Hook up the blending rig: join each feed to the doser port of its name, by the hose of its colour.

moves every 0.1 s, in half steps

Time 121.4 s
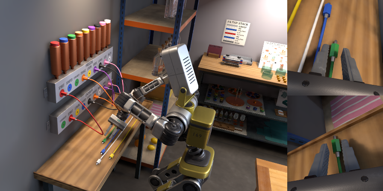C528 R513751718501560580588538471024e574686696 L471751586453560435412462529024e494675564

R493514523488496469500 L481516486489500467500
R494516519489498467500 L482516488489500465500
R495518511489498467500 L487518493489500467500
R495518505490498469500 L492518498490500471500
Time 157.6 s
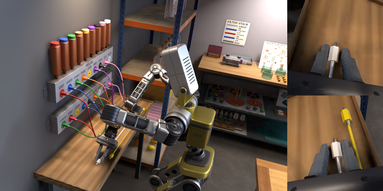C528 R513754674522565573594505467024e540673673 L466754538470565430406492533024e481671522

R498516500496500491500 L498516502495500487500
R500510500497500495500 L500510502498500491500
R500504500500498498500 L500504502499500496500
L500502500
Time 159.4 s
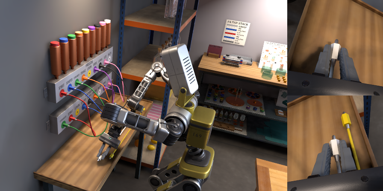C528 R515749673514563576593517469017e543669675 L469750537458562434409472532017e482667521

R548464494507492506500 L543480491507504534500e505484515
R569460495502488490500 L561486495503506523500e503492531
R581454495495486476500 L571486501499508512500
R578446499488488471500 L571484514496508501500
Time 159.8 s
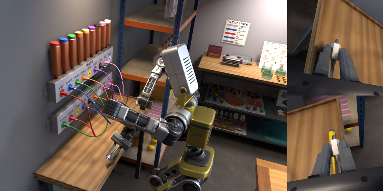C528 R531739672512563577597508478017e551662679 L482746537445556438417458536017e483665526

R563440502483490467500e574456527 L561480528495510493500
R547432508480490469500e585458525 L553472547497514487500e513482544
R535424510477490472500 L546462559498518483500e529456554
R524422511478486479500 L543456573501524484500e536444551
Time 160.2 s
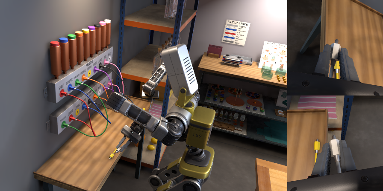C528 R540724674520571567598485487017e569654685 L493739548443560444418467547017e486661536

R514422509479482483500 L539454582506530483500e544436542
R507430508482480490500 L536456586508532483500e540446531
R499438504487478495500 L533460585507534485500e530464521
R495446503490478498500 L529464584508534490500
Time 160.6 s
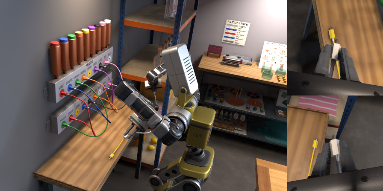C528 R541710675515578561597478504017e585651688 L501730566439570462429473565017e494650544

R490450500492478500500 L527466584508536490500
R487454501493478503500 L526470586508536492500
R484458499495478505500 L524472587506536491500
R482460498495476505500 L524474587506536493500
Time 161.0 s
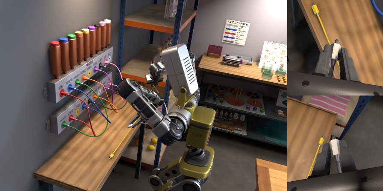C528 R538700675503581559596481522017e592652689 L507723585437575482446474580017e498648548

R480460498497476505500 L524476587505538495500
R480460500499476506500 L522476587505538495500
R480460500499474506500 L522476587505538497500e516496522
R480462500500472508500 L520480586504538499500e518496522
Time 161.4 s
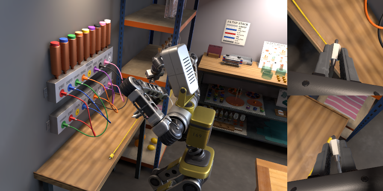C528 R534691675488582556590485540017e596652689 L512718603437577502470473591017e501647553

R480460500502472509500 L518480586504538499500e516500522
R478460499502470509500 L516480587504538501500
R474460498502470509500 L514482587503538503500e503516523
R473460500502468511500 L510482584503538505500e501520523
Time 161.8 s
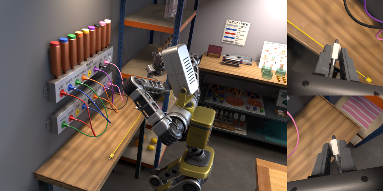C528 R529682675470579553580490559017e599654690 L515714622439576522497471596017e503648558

R471460502504466511500 L503484580503536505500e502514519
R469460501503464513500 L495486577503534507500e505508515
R467464503503464513500e510528512 L488488571502530509500
R462466506503464513500 L478490563500526510500
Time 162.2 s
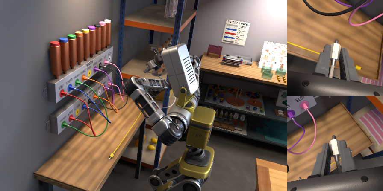C528 R522674675450575544562495578017e603658692 L514711639442573537522470593017e504651562

R453468508503466513500 L465492556499522512500
R443470510503466515500 L448494550497516516500
R431472514503466515500 L430494546496508518500
R420478521501470513500 L415496543494500517500
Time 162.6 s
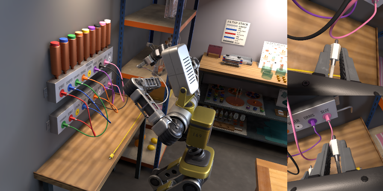C528 R509668678433568531541498591017e602662693 L501710649438567540534476591017e504653564

R409482525502476511500e470490497 L404500536493494515500
R404488528500484508500e459480493 L396504524494492511500
R402494528501490504500e445476490 L395506514496492507500
R404498528e437476488 L394508505
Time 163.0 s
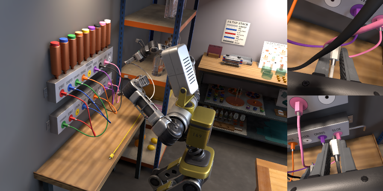C528 R488665684427565523530499595017e593658692 L479711655431564534530483594017e503659567

R408500527e434478485 L400510500
R421500524e440484485 L414508501
R435502518e448490484 L431506505
R456500513e464494488 L454502506
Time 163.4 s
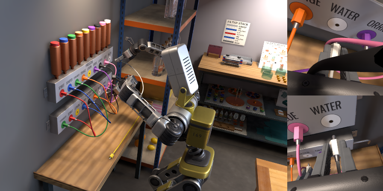C528 R472665689427565524530499595017e580655689 L462713655431564534530482594017e499664566

R474500507e479496491 L471500504
R489498504e493496496 L487500501
L498500500500500502500
R500500500
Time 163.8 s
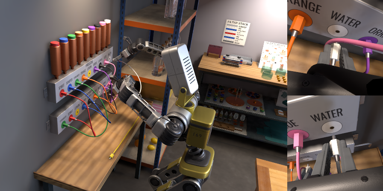C528 R470665690427564524530499595017e577654688 L459713656430563534530483594017e499665566

hold
R498500500 L498500500
R494500501 L494500501500500498500
R487500501 L489500504
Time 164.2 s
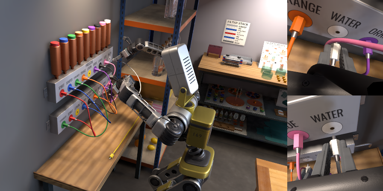C528 R469665690427564524531499595017e576654688 L458713656431563534530482594017e499665566

R483500504498498500500 L483500504498502498500
R480500506 L480500506498502498500
R480500506 L480500506
R481500504 L482500506
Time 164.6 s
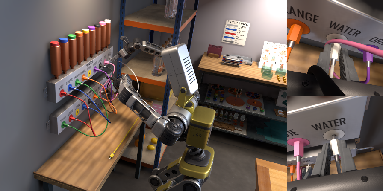C528 R465665691427565523530500595017e573654686 L454713657432564534531483594017e499667567

R485500505 L485500505
R483500504 L485500505
hold
hold
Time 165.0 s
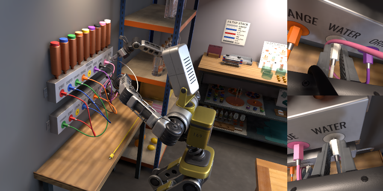C528 R464665692428566523530500595017e570654685 L454713657432565534530483594017e499669568

hold
L474500505513500499500
L464500506524500495500
L462500506528500492500
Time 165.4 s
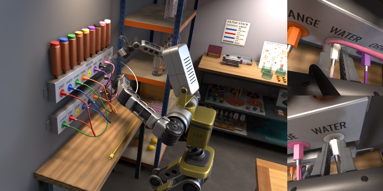C528 R464665692428566523530500595017e570654685 L453713658435565540530473592017e497669565

L460500506526500495500e481506475
L460502504505500505500e500502502
R487502501 L467502503483498513500
R480504506495500503500 L475502503477498513500
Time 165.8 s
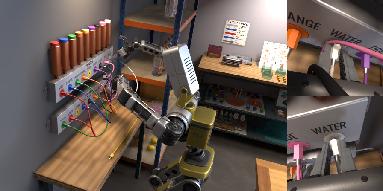C528 R464665692428566523530500595017e570654685 L452713658435565539530475592017e497669565

R471506510489500506500 L483502502481500510500
R467506511479500510500 L489504504490500508500
R469508512475500513500 L491504504
R471506510470500514500 L493504505
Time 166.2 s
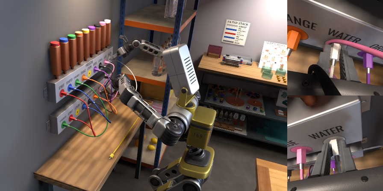C528 R462665692425565511529517594017e569656686 L452713658432565534530482594017e499670568

R474506509472500514500e500516508
R480504506481502512500 L495502503
R489502502490502510500 L498500502
R496500499 L500500500
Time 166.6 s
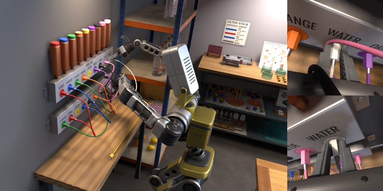C528 R462665692422563503528530591017e571658688 L452713658432564534530482594017e499669568

R500498498 L504498501
R501498496
hold
hold
R500498498500500500510 L504498501500500500510
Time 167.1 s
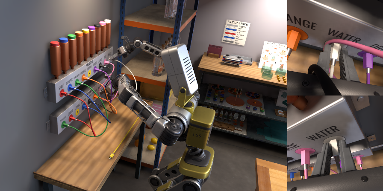C528 R462665692421562504528531591017e572659689 L452713658432564534530482594017e499669568

R502498498500500500507 L504498501500500500507
hold
R500500500
R502498498 L498498498
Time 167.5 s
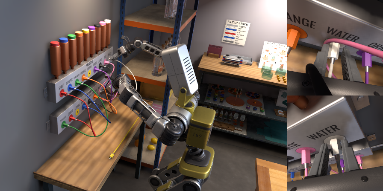C528 R463665692421562504529531591024e572659689 L452713658432564534530482594024e499669568

R511492498 L503490495
R527484498 L511476496
R544476495500504498500 L525464499502500502500
R557474492499510494500 L545456508505502505500
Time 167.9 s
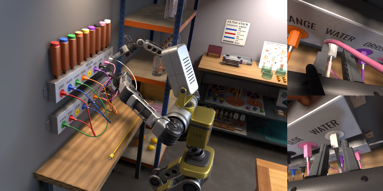C528 R468662692422562505530530591024e576658690 L455708658431564535530482594024e500666567

R563482485499516487500e535480498 L569456521512504509500
R559492484499520485500e530476494 L585454525517506508500e523458499
R554498485500522484500 L592446518520508502500e517454487
R548500486500522484500 L588436511523510497500e511454480
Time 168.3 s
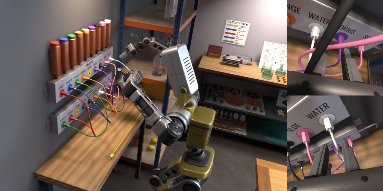C528 R481659688430569515545527585024e583654689 L472697662430556545535472589024e503657566

R544500485498520483500 L580432509524510493500e509460477
R542504487498520483500 L580428509523508491500
R544506487499522485500 L580428507523506491500
R551508483500524484500 L582434500523502491500
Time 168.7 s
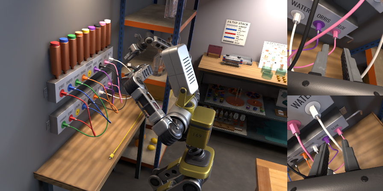C528 R490660685441577524561522576024e585651687 L490682663436551558538455581024e506649562

R558514480498528481500 L585444488519498490500
R567522476498530481500 L582464473514494491500e523466489
R573530473500532482500 L573488455508488492500e523466487
R578538472502534480500 L557514435500480490500
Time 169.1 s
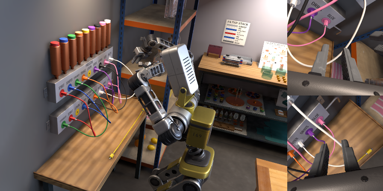C528 R505665680458584535578514561024e588648686 L507674657437548561531444577024e511642559

R576546470502532480500e517490496 L542534421494474490500
R572552469502530482500e517492496 L525550413488472491500
R568554472503530484500 L515560411485470493500
R560558476505528485500 L505566411483470492500
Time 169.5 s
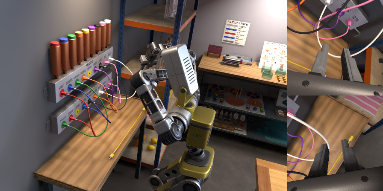C528 R520675674479587544591502541024e591647685 L514683639430556544512448584024e512639557

R556560479505526485500 L497568413483470492500
R551562481505524487500 L493570412483470492500e492504498
R547562482505522487500 L490570414483470492500
R546562488505522487500 L488568413485470493500
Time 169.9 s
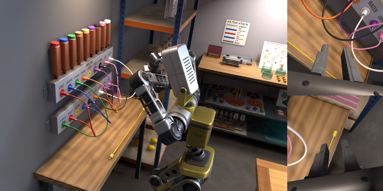C528 R532688670496586551597491524024e590648686 L513698621426563522490458590024e510640556

R541562491505522487500e488500497 L488568413487470493500
R539562492505522487500 L488568415487470495500
R536562494507520487500 L488568415487472495500
R533566497507520485500 L486566415487472495500
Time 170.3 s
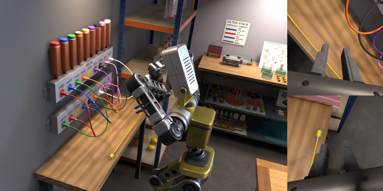C528 R540702668513583554598481507024e587648686 L510713602426567499469467589024e506644556

R527568500507520485500 L486566415487470495500e482520500
R521570505509518488500 L486566415486470497500
R519572508510518490500 L484566415488470497500
R512574509511516494500e451516498 L482564416489470495500
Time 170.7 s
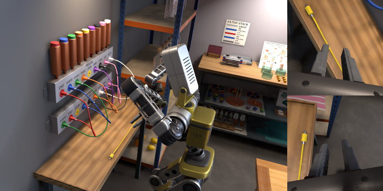C528 R546717669528577557595471491024e578651686 L507727584430568477449476583024e501649556

R508578512513514497500e448518495 L478564415489468495500
R500578516514512501500 L475562419487466495500
R489574520515510505500 L472558424487464493500
R476566523516508510500 L468550432489464494500
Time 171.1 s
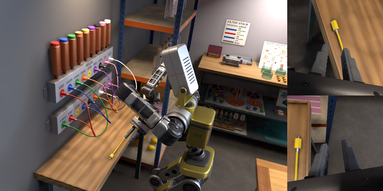C528 R546734672534571562594473479024e566657685 L501740566442567455429485569024e494657552

R465558527516506512500 L463542443489464494500
R455548529515506516500 L456530458490464492500
R444538531514506519500 L451520473492464492500
R439528527514504521500e476530499 L452512485492468492500
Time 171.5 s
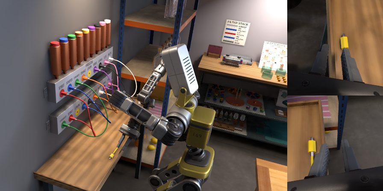C528 R536745678530567568595486472024e557663683 L492748556461566436412494548024e487663544

R441520524512502519500e480532500 L456504496493472492500
R453512518509502514500 L465500502495478495500
R468508514506502510500 L477500503497486497500
R484504507503500507500 L487500503498494498500
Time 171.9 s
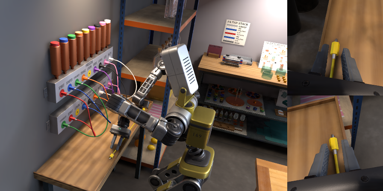C528 R526748683524565572595499469024e553668683 L484748556475564428405500532024e486666542

R493502503 L496500501500498500500
hold
hold
hold
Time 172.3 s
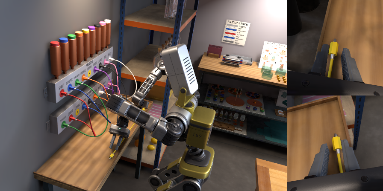C528 R525748683523565573595500470024e553668683 L484748556476564427405500532024e485667542

R503504505 L499504496
R504510511 L496510491
R506518520e511518515 L494518482e496504491
R507524524e518530522 L491524476e494506489
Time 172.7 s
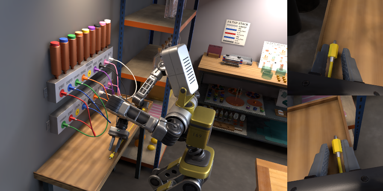C528 R526751686523565573595500470024e554670684 L483751553476564427405500532024e485667541

R506526520e514534519 L494526480e494512490
R504526511e508530512 L496526489502500498500e495514497
R501522504e503522507 L499522496
R502516502e501522504 L500518500
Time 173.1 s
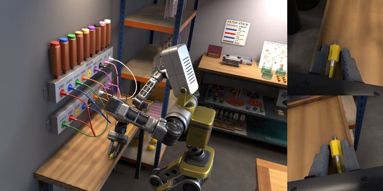C528 R527756688523565573595500469024e556676687 L482756551476565428405500532024e484670540

R500510500
hold
hold
R500500500498500500476 L500500500500500500476
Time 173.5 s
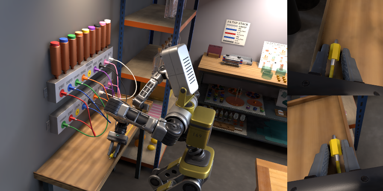C528 R527757688523565573595500470021e556678688 L482757551476565428405500532023e484671540

hold
hold
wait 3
R500490500 L500492500
R500478498 L500480500
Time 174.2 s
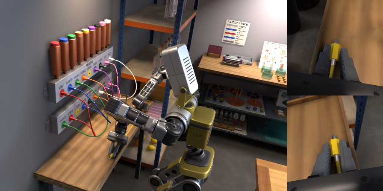C528 R527756688523565572595500470017e557677688 L482756551476565428405500532017e484670540

R503460497 L500460500
R509446496498500498500 L506448499498502500500
R532442486494494490500 L520450492497508495500
R555446475487490483500 L532460485498516491500
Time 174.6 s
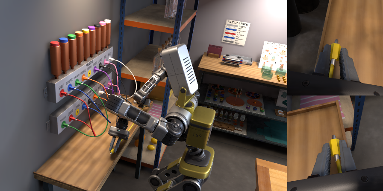C528 R530746687524566571596496471017e562672689 L484747551475565428406502534017e485664537

R565446467482486480500 L540470484501522488500
R560444462476484478500 L544476487503526486500e509468479
R544436457474484480500e554468508 L541476493507530485500e511468478
R529424453473482484500e543464499 L537474500510530484500e510470474
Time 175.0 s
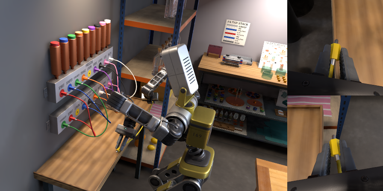C528 R542734679526574562597479485017e574666692 L493741548468570436415509552017e487657532

R509416449474478488500e532462495 L529468508510530484500
R496414446477476493500e522450484 L525464518509530486500
R482416443482472500500e512438472 L517462526507530487500
R473418439486470507500e508430463 L511460533506530489500
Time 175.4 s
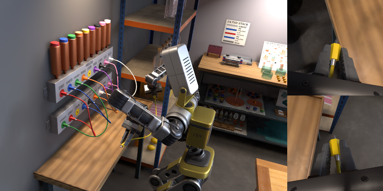C528 R542715667519582554596474507017e580655689 L498733551463577449431513571017e489651527

R465424435490468510500e503432460 L506460538508530490500
R459432434491466512500e496446462 L503462542508530492500
R453436432493466515500e489458465 L499464541509530496500
R449440434495466515500e483466467 L497466540509530498500
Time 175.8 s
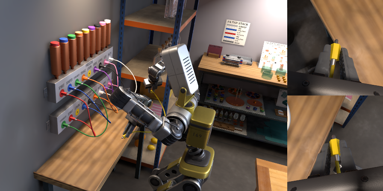C528 R533700653498586550593483533017e579643681 L499725560457582463449512585017e492647524

R445444435497466516500e481470467 L493468539508530500500
R443448434497466516500e480474469 L489468539508530502500
R444450437496468518500e482478471 L488470538507530504500
R444452439496468518500e483482474 L484472535509528504500
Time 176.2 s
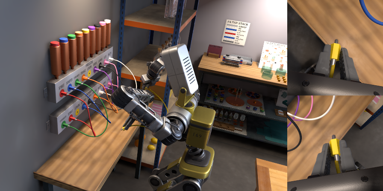C528 R521688638476586545583495555017e575637674 L497718568450583478470507595017e494645521

R442454440496466518500e483484476 L480474535509528506500
R442454440496466520500 L475476531507528506500
R441458444498468520500 L471480528507528508500
R440460446497470522500 L465484527508528510500
